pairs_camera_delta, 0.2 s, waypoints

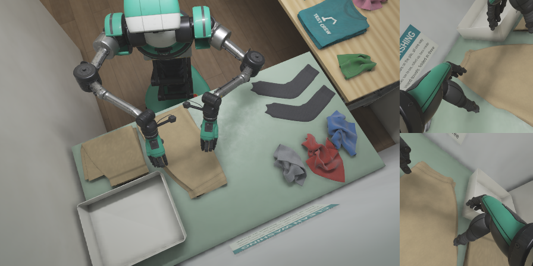R -171 90 1092, 2 28 96, 24 93 -28, 96, tips 15 -9 124, 21 102 125, 4 102 125, -12 103 122, -28 101 104. L 25 22 1108, 2 29 96, 10 -95 28, 96, tips 15 8 124, 21 -102 125, 4 -102 125, -13 -103 122, -28 -98 105. Base. Camera 1206, -2 -29 -96

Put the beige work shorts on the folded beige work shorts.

R: position x=+1 y=+1 z=+0 grip=+1 thumb thumb_x=+0 thumb_y=+0 thumb_z=+0 index index_x=+0 index_y=+0 index_z=+0 middle middle_x=+0 middle_y=+0 middle_z=+0 ring ring_x=+0 ring_y=+0 ring_z=+0 little little_x=+0 little_y=+0 little_z=+0 | L: position x=+1 y=+1 z=+0 grip=-1 thumb thumb_x=+0 thumb_y=+0 thumb_z=+1 index index_x=+0 index_y=+0 index_z=+0 middle middle_x=+0 middle_y=+0 middle_z=+0 ring ring_x=+0 ring_y=+0 ring_z=+0 little little_x=-1 little_y=-3 little_z=-2 | base forward=-18 left=-39 turn_left=+2.0
